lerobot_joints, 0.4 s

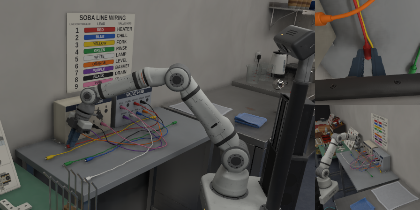R joints 8 37 78 13 47 -63, 749 -57 37, 33 12 -94, -72 68 -16, 12. Torso joints 370. Base. Camera 436 1271 681, -3 -95 -32, -100 0 9
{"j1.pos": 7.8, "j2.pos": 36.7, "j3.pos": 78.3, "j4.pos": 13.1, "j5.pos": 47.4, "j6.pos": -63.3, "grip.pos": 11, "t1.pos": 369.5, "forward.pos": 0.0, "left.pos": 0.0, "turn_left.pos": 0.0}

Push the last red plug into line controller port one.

{"j1.pos": 5.8, "j2.pos": 32.3, "j3.pos": 79.8, "j4.pos": 5.5, "j5.pos": 49.1, "j6.pos": -38.1, "grip.pos": 0, "t1.pos": 369.5, "forward.pos": 0.0, "left.pos": -0.1, "turn_left.pos": 0.0}
